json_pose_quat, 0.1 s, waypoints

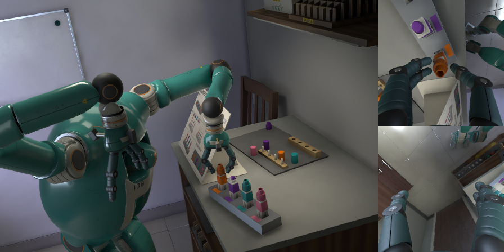R 307 -314 347, 0 0 -100, 0 100 0, 126, tips 0 -75 146, 12 74 147, -12 74 147. L 361 165 116, 0 0 -100, -93 -37 0, 35, tips 0 27 145, 12 -25 146, -12 -26 146. Base. Camera 861 -1082 832, -40 84 -37, 92 37 -14
{"right": {"position": [0.307, -0.314, 0.347], "rotation": [0.002, 0.000, 1.000, 0.001], "gripper": 0.126, "thumb": [0.000, -0.075, 0.146], "index": [0.012, 0.074, 0.147], "middle": [-0.012, 0.074, 0.147]}, "left": {"position": [0.361, 0.165, 0.116], "rotation": [0.000, 0.828, -0.560, -0.001], "gripper": 0.035, "thumb": [0.000, 0.027, 0.145], "index": [0.012, -0.025, 0.146], "middle": [-0.012, -0.026, 0.146]}, "base": [0.000, 0.000, 0.000]}

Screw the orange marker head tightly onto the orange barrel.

{"right": {"position": [0.306, -0.314, 0.346]}, "left": {"position": [0.361, 0.164, 0.115], "rotation": [0.001, 0.986, -0.167, -0.001], "index": [0.012, -0.026, 0.146]}}
